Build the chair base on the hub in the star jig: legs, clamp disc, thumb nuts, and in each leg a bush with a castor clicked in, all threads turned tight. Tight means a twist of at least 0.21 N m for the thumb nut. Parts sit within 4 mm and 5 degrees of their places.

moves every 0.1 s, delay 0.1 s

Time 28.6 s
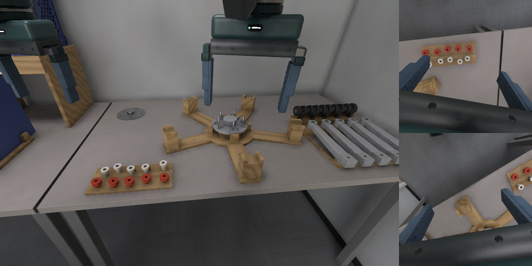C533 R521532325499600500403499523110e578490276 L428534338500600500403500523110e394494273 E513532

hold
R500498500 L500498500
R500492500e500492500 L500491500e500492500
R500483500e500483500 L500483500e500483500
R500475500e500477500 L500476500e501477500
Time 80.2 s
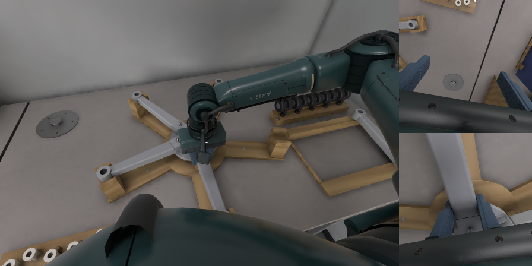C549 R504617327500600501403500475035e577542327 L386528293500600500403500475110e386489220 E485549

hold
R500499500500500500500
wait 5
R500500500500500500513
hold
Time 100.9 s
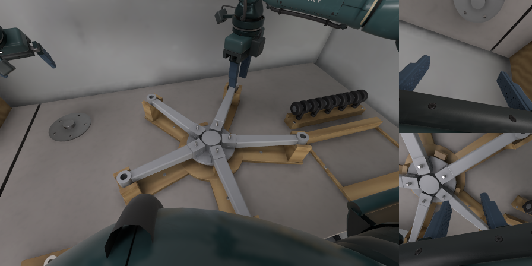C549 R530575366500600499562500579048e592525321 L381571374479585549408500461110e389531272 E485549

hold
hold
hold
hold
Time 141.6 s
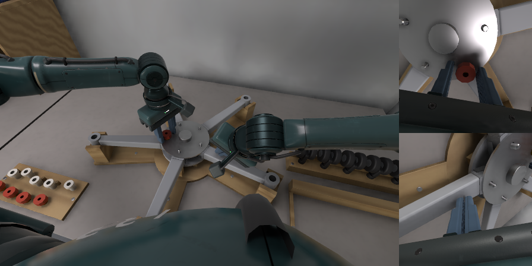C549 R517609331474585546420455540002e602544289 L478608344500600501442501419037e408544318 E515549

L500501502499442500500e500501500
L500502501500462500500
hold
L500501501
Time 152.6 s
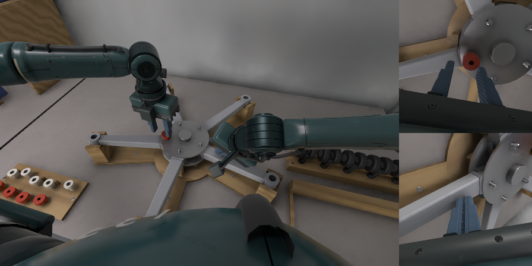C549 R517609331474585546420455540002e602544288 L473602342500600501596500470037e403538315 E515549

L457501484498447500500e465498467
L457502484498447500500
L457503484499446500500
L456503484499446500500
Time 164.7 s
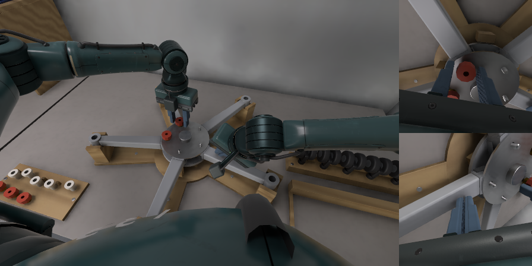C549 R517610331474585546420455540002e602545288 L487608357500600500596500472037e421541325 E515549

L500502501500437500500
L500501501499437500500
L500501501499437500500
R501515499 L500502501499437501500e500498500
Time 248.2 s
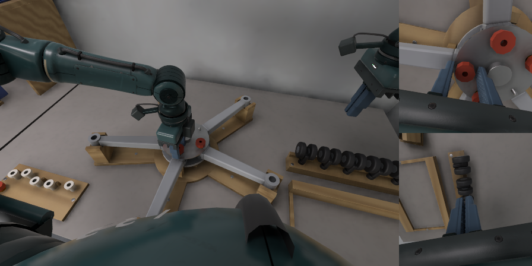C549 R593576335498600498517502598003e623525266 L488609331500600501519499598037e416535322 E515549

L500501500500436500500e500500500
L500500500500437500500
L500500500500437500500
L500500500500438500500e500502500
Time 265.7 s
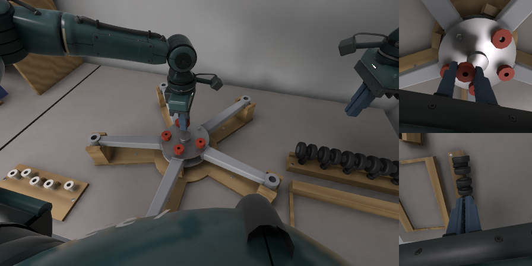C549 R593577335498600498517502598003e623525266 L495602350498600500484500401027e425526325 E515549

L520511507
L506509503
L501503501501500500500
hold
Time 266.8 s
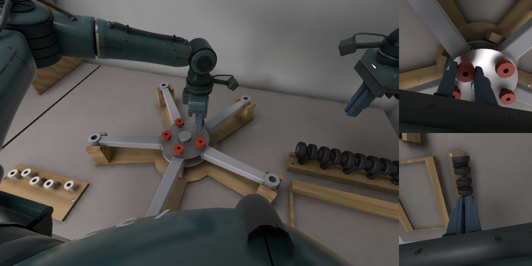C549 R593577335498600498517502598003e623525266 L503605352499600501487501401027e435529328 E515549

L500504500
L500505500
L500506500e501499500
L500506500
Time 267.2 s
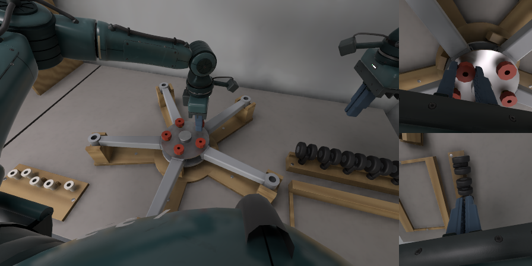C549 R593577335498600498517502598003e623525266 L503607352499600501487501401027e436530328 E515549

L500505500
hold
L500500500
hold
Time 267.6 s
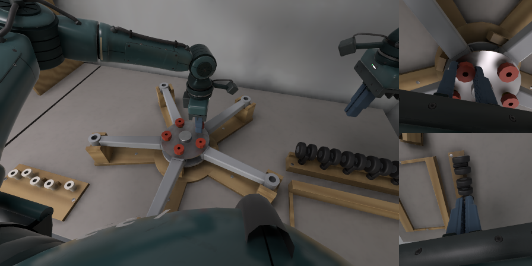C549 R593577335498600498517502598003e623525267 L503608353499600501487500401027e436530329 E515549

hold
hold
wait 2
L500500500500525500500
L500500500500549500500
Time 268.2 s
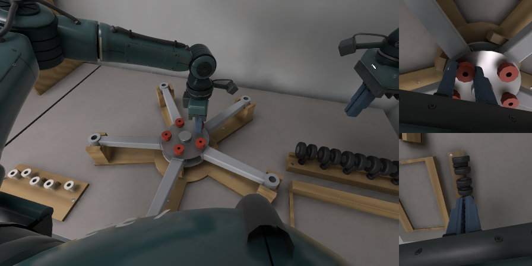C549 R593577335498600498517502598003e623525266 L503608352499600501484500401027e436530328 E515549

L500500500500560500500e499502500
L500500500500560500500
L500500500500560500500
L499500500499561500500e499501500
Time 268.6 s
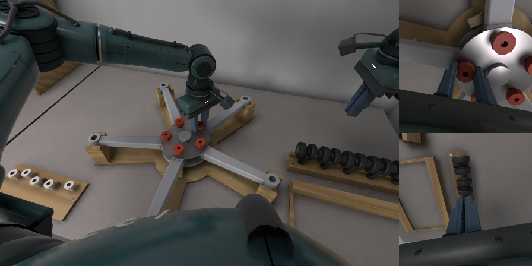C549 R593577335498600498517502598003e623525266 L503608352499600501416500446027e435531328 E515549

L499500500499562501500
L499500500500562501500
L499500500499560501500e500502500
L499500500499561501500
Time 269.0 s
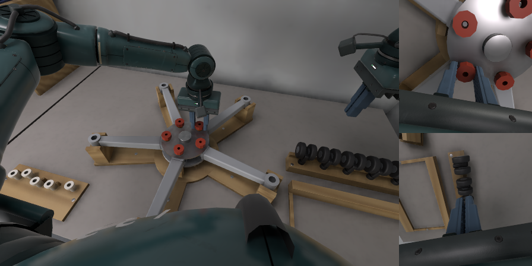C549 R593577335498600498517502598003e623525266 L503608352500600501405499530027e435533328 E515549

L499500500500561501500
L499500500500561501500e500501500
L499500501500561501500
L499500501500562501500e500501500
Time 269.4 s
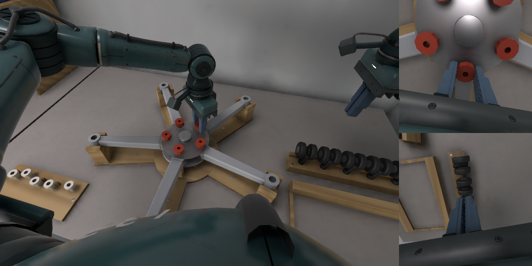C549 R593577335498600498517502598003e623525266 L503608352499600500461499592027e435534328 E515549

L499500501500561501500
L499500501500561501500e501498500
L499500501500561501500
L499500501500562501500
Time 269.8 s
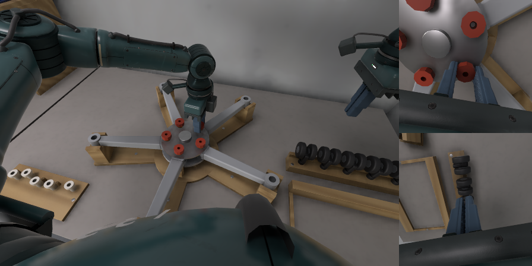C549 R593577335498600498517502598003e623525266 L503608352499600500546500589027e434534328 E515549

L499500501500560501500e500501500
L500500501500562501500
L500500501500561501500e501498500
L500500501500561501500
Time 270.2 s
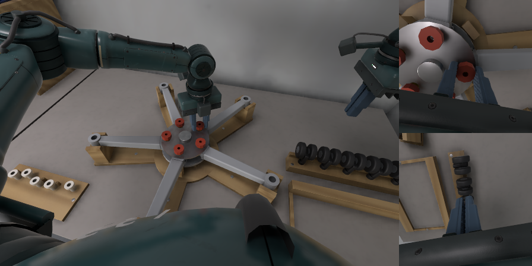C549 R593577335498600498517502598003e623525266 L503608353499600500598501522027e434535328 E515549

L500500501500561501500
L500500501500561501500e501500500
L500500500501561501500
L500500500501552501500
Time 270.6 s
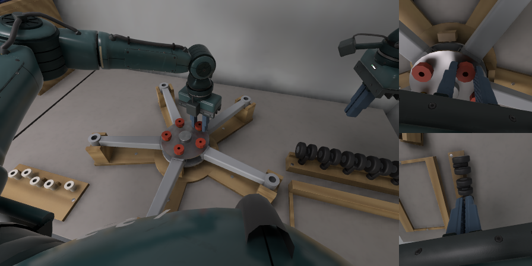C549 R593577335498600498517502598003e623525266 L503608353499600500580501440027e434535328 E515549

L500500500501512501500
L500500500501467501510e501498500
L500500500501443500500
L501500500501438500500e501497500
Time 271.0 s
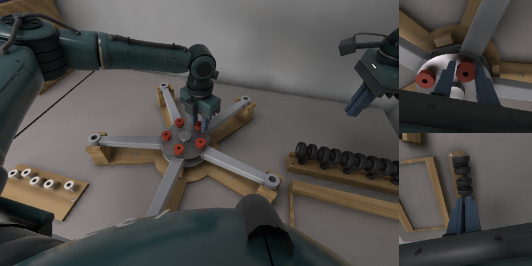C549 R593576335498600498517502598003e623525266 L503608352499600501581501441036e434536328 E515549

L500501500501438500500
L500500500500438500500e501496500
L500500500500438500500
L500500500500437500500
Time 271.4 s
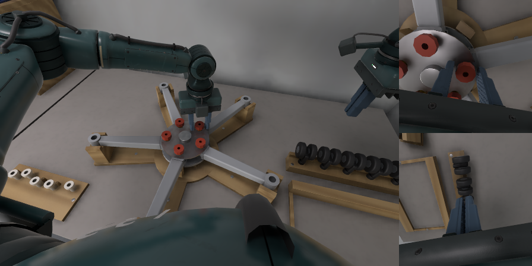C549 R593577335498600498517502598003e623525266 L503608352499600500597501526037e435535328 E515549

L500500500501437500500e501497500
L500500500501438500500
L501500500500438500500
L500501500500437500500e501499500
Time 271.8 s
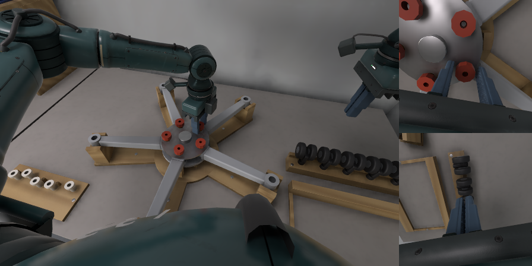C549 R593577335498600498517502598003e623525266 L503609352499600501540500592037e435534328 E515549

L500500500500437500500
L500499500501437500500
L500500500500438500500e501497500
L500500500500438499500
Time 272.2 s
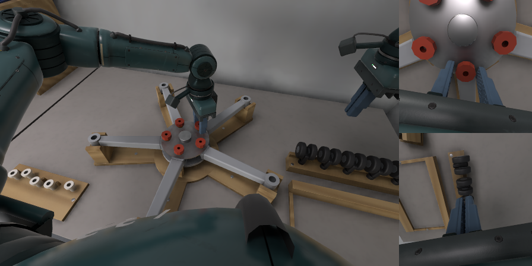C549 R593577335498600498517502598003e623525266 L503608353498600501454499589037e435534328 E515549

L500500500501437499500
L500500500501437500500e501497500
L500500500500436500500
L500499500500436500500
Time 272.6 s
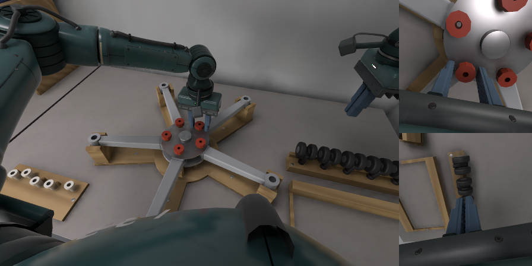C549 R593577335498600498517502598003e623525266 L503608352499600501402499519037e435533328 E515549

L499500500500438500500e501496500
L500500500501438500500
L500500500501438500500
L500500500501437499500e500499500
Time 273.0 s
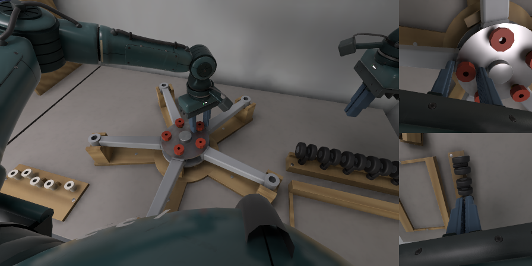C549 R593577335498600498517502598003e623525266 L503608353498600501424499436037e436532328 E515549

L500500500501436499500
L500500500500445499484e501497500
L500500500500486500500
L500500500500532500500
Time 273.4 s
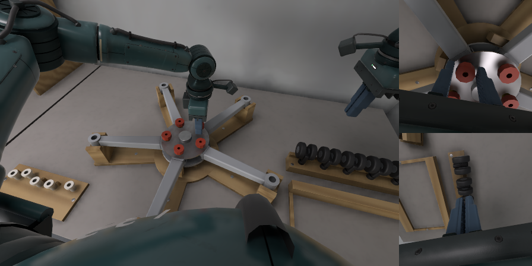C549 R593577335498600498517502598003e623525266 L503608353499600501492501400032e436531328 E515549

L500500500500558500500e499502500
L500500500499563500500
L500500500500563501500
L500500500500563500490e499502500
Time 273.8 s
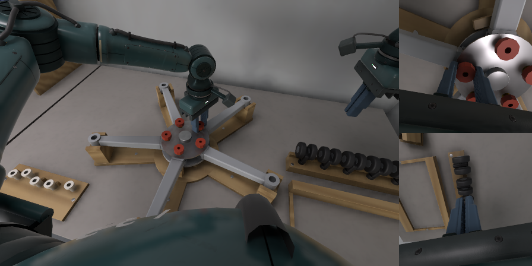C549 R593577335498600498517502598003e623525266 L503608352499600501424500434027e435531328 E515549

L500500500500563501500
L500500500500563501500
L500500500499564501500e500502500
L500500500499564501500
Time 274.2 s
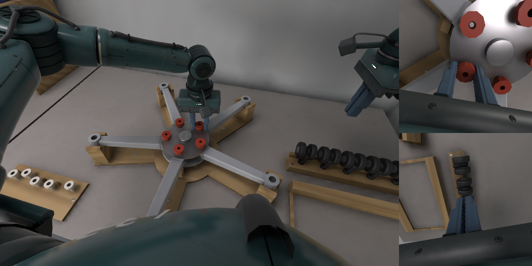C549 R593577335498600498517502598003e623525266 L503608352499600501402499518027e435533328 E515549

L500500500500563501500e501499500
L500500500500563501500
L500500500500563501500
L500500500500563501500e500501500
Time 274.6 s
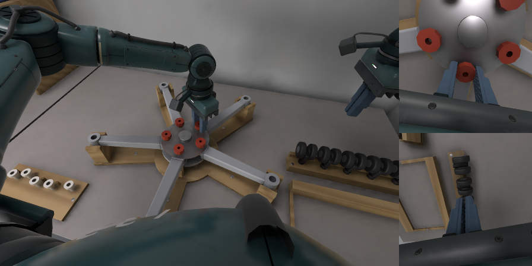C549 R593576335498600498517502598003e623525266 L503608352499600500453499588027e435533328 E515549

L500500500500563501500
L500500500500564501500e501500500
L500500500499563501500
L500500500499563501500e500501500
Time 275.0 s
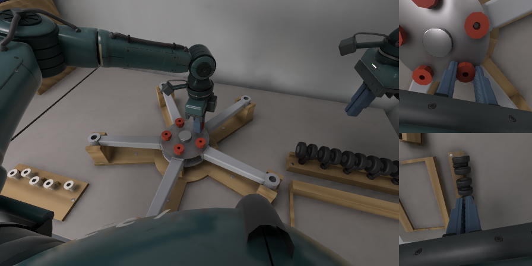C549 R593576335498600498517502598003e623525266 L503608352499600501540500592027e435534328 E515549

L500500500499563501500
L500500500499562501500e501498500
L500500500499562501500
L500500500500563501500
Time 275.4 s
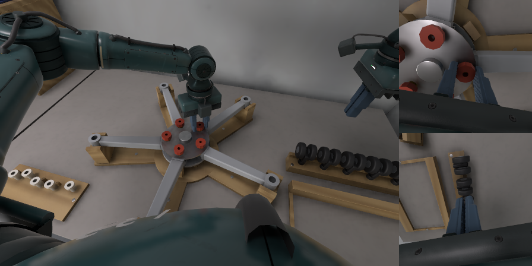C549 R593577335498600498517502598003e623525266 L503609353499600501596501526027e435535328 E515549

L500500500500563501500e500502500
L500500500500563501500
L500500500500563501500e501498500
L500500500500558501500
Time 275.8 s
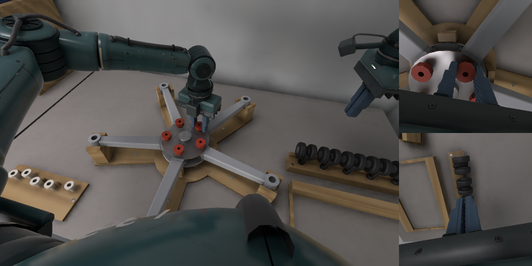C549 R593577335498600498517502598003e623525266 L503609352499600501581501441027e434536328 E515549

L500500500500538501500
L500500500500516501500
hold
hold
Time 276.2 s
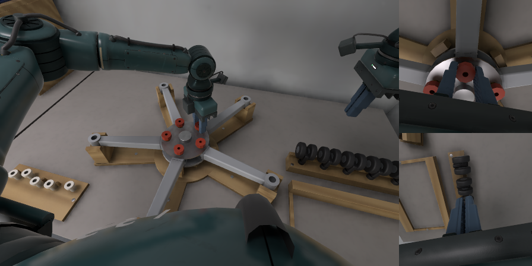C549 R593577335498600498517502598003e623525266 L503609352499600501547501412027e434536328 E515549

L500500500501476500510
L500500500501453500500e501496500
L500500500500442500500
L500500500500442501500
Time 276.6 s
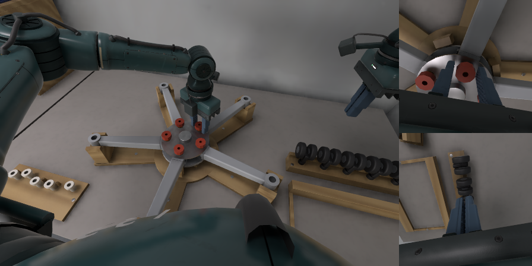C549 R593577335498600498517502598003e623525266 L503609352499600501578501438037e434536328 E515549

L500500500500441501500
L500500500501441500500e501497500
L500500500501441500500
L500500500501442500500
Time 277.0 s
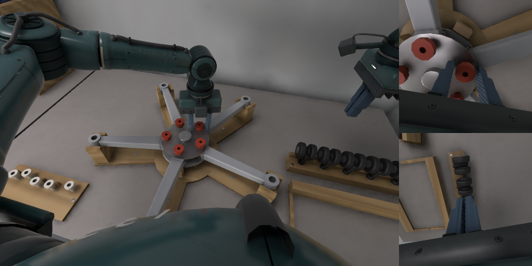C549 R593577335498600498517502598003e623525266 L503609352498600501599501517037e435535328 E515549

L500500500500442500500e501499500
L500500500500441499500
L500500501501442500500
L500500500501441500500e501497500
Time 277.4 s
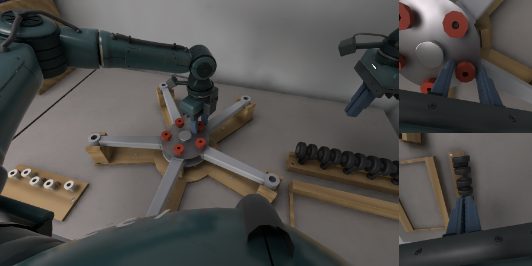C549 R593577335498600498517502598003e623525266 L503609352499600500555500584037e435535328 E515549

L500500500500441500500
L500499500500442499500
L500500500500442500500e501498500
L500500500500442500500
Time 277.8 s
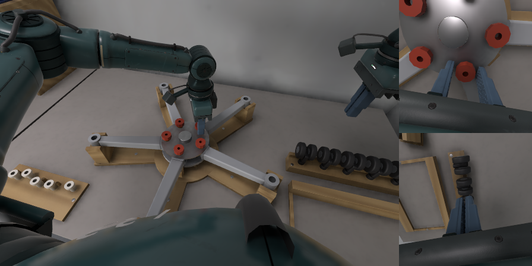C549 R593577335498600498517502598003e623525266 L503609352499600500474499597037e435534328 E515549

L501500500501441500500
L500501500501441500500e501497500
L500500500500442500500
L500500500500441499500
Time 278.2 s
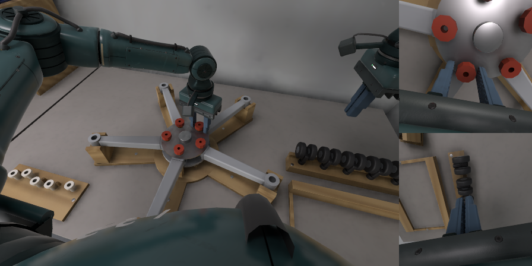C549 R593577335498600498517502598003e623525266 L503609352498600501411498546037e436534328 E515549

L500500500500441499500e500499500
L500500500501442500500
L500499500501441500500
L499500500500442500500e501496500
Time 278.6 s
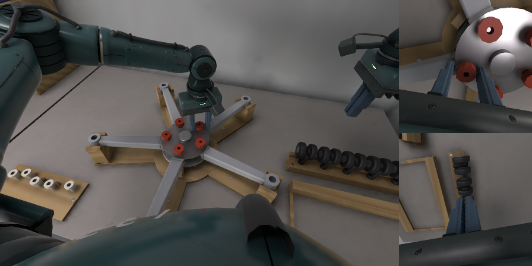C549 R593577335498600498517502598003e623525266 L503609352499600501406499465037e436533328 E515549

L499500500500441499500
L500500500501442500500
L500500500501442500500e502496500
L500500500500450500484
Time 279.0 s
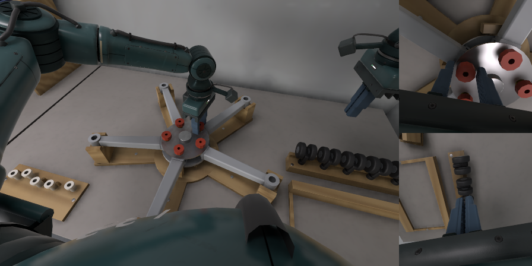C549 R593577335498600498517502598003e623525266 L503609352499600501463500407037e436532328 E515549

L500500500500489500500
L500500500500533500500
L500500500500558500500e499502500
L500500500499563500500
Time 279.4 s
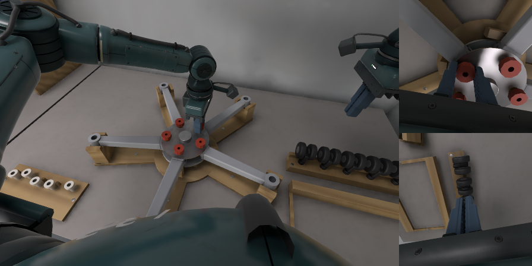C549 R593577335498600498517502598003e623525266 L503609352499600501460500408027e436531328 E515549

L500500500499563500500
L500500500499563500490e499502500
L500500500499563500500
L500500500499563501500
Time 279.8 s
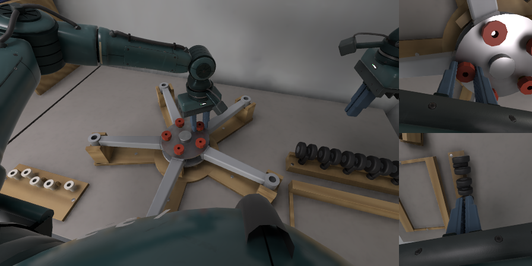C549 R593577335498600498517502598003e623525266 L503609352499600501404500473027e435533328 E515549

L500500500499563501500e500502500
L500500500499563501500
L500500500500563501500e504500501
L500500500500563501500
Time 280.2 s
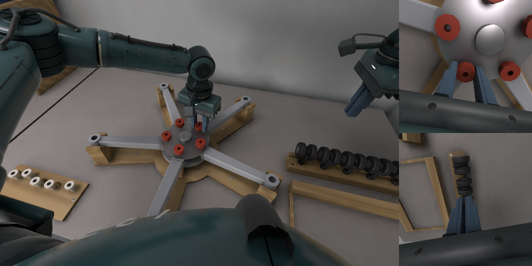C549 R593577335498600498517502598003e623525266 L503609352500600501419499559027e435534328 E515549

L500500500500563501500
L500500500500563502500e504502501
L500500500500563502500
L500500500500563501500e504499501
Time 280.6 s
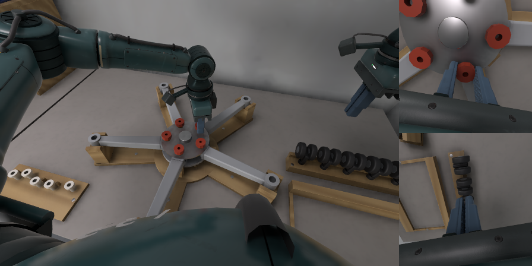C549 R593577335498600498517502598003e623525266 L503609352499600500495500600027e435535328 E515549

L500500500500564501500
L500500500500563501500
L500500500500562501500e501500500
L500500500500563501500
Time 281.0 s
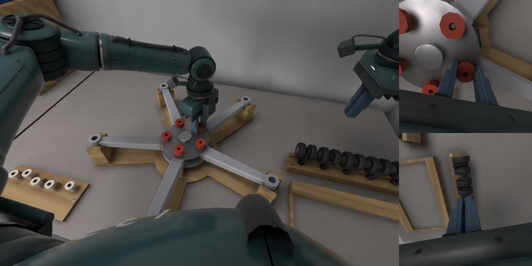C549 R593577335498600498517502598003e623525266 L503609352499600500575500567027e435536328 E515549

L500500500500564501500
L500500500500563501500e501499500
L500500500500563501500
L500500500500563501500
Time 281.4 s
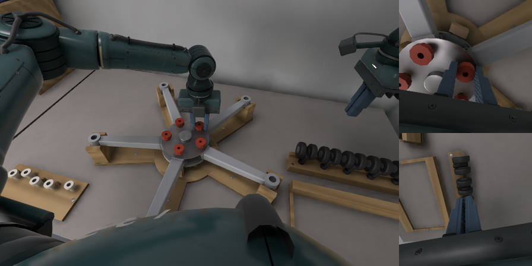C549 R593576335498600498517502598003e623525266 L503608352499600501598501482027e435535328 E515549

L500500500500563501500e500501500
L500500500500555501500
L500500500500514501500
L500500500501468501510e501498500
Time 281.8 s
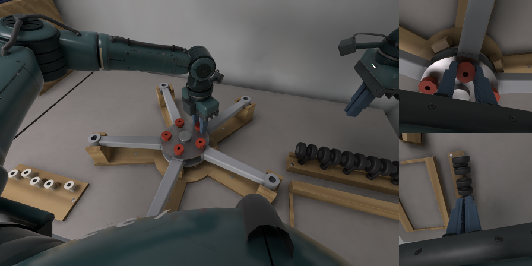C549 R593577335498600498517502598003e623525266 L503609352499600500557501418027e434536328 E515549

L500500500501443501500
L500500500500438501500e502496500
L500501500500437500500
L500500500501437500500
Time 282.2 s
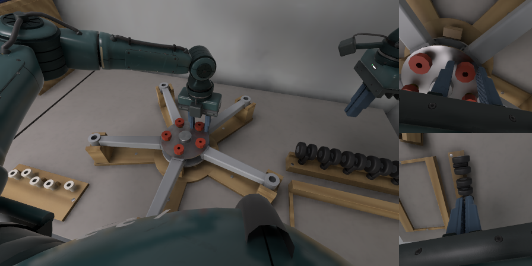C549 R593576335498600498517502598003e623525266 L503609352499600500598501481037e435535328 E515549

L500500500501436500500e500499500
L500500500500437500500
L500500500500436500500e501497500
L500500500500437500500
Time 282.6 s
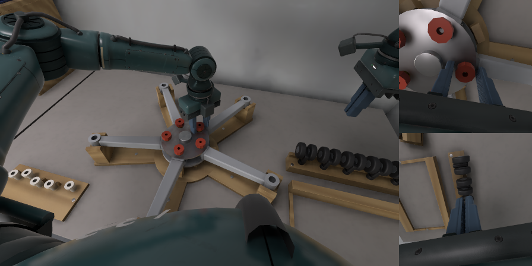C549 R593577335498600498517502598003e623525266 L503609352499600500575501566037e435535328 E515549

L500500500501438500500e501497500
L500500500501438500500
L500500500500438500500
L500500500500437499500e500498500
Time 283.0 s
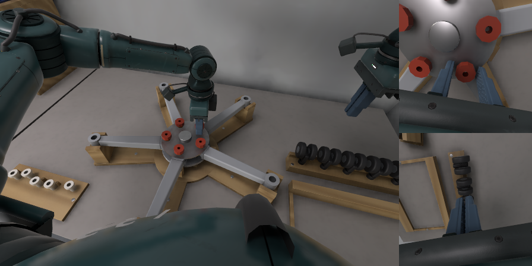C549 R593577335498600498517502598003e623525266 L503609352498600501497499600037e435534328 E515549

L500500500500436499500
L500499500501437500500
L500500500500438500500e501497500
L500500500500438500500
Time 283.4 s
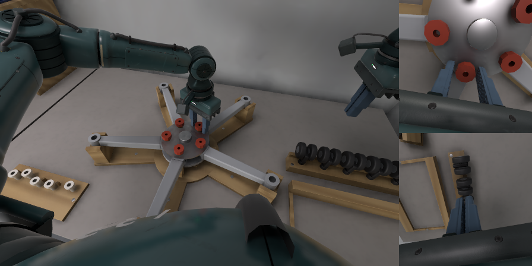C549 R593577335498600498517502598003e623525266 L503609352499600501419499559037e435534328 E515549

L500500500500437500500
L500500500501437500500e501497500
L500500501501438500500
L500500500501438499500
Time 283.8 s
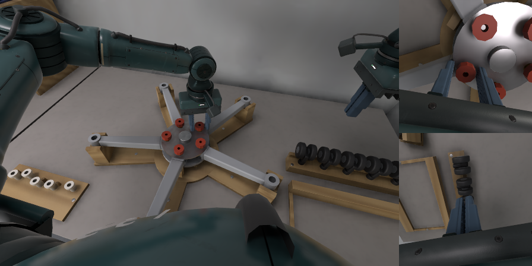C549 R593577335498600498517502598003e623525266 L503609352499600501403499474037e436533328 E515549

L500501500500436499500e501497500
L500500500500437500500
L500499500501437500500
L500500500501442500500e501498500
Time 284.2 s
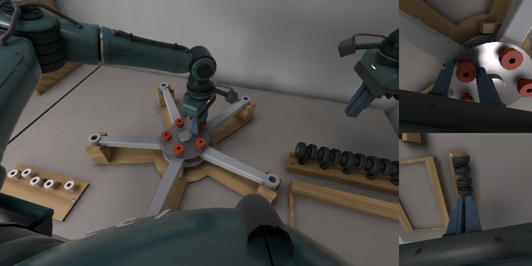C549 R593577335498600498517502598003e623525266 L503609353499600501460500408037e436532328 E515549

L500500500500462499500
hold
L500500500500497500500
hold
